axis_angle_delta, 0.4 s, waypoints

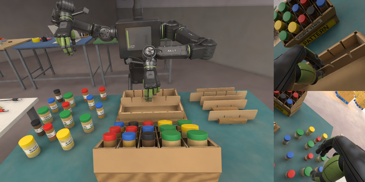R 365 -330 1118, 0 0 -100, 100 0 0, 44, tips 15 17 124, 23 76 126, 6 77 125, -10 40 66, -22 39 60. L 485 48 893, 2 0 -100, -100 -5 -2, 0, tips 15 -41 124, 24 -53 126, 7 -55 125, -10 -43 56, -22 -41 51. Base. Camera 1116 47 1317, -85 -7 -51, -4 100 -7

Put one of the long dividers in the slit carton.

right position: 0.0 0.0 0.0; rotation: -0.44 -0.90 0.03 0.1; thumb: 0.0 0.0 0.0; index: 0.0 -0.1 0.0; middle: 0.0 0.0 0.0; ring: 0.0 0.0 -0.1; little: 0.0 0.0 0.0
left position: 0.0 0.0 -2.9; thumb: 0.3 -2.3 -1.0; index: -0.3 1.2 -0.5; middle: -0.1 1.1 -0.6; ring: 0.0 0.0 -0.1; little: 0.1 0.1 0.1
base: 0.0 0.0 0.0
